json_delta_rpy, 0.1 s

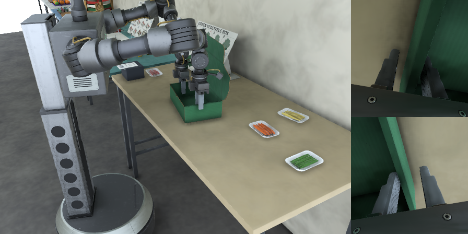R 519 -180 908, 0 0 -100, 11 -99 0, 30. L 486 90 860, 1 0 -100, 12 -99 0, 30. Base. Camera 269 -1344 1517, 11 86 -49, 99 -14 -3

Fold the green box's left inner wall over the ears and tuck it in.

{"left": {"position": {"x": 0.2, "y": 1.2, "z": 16.8}}}
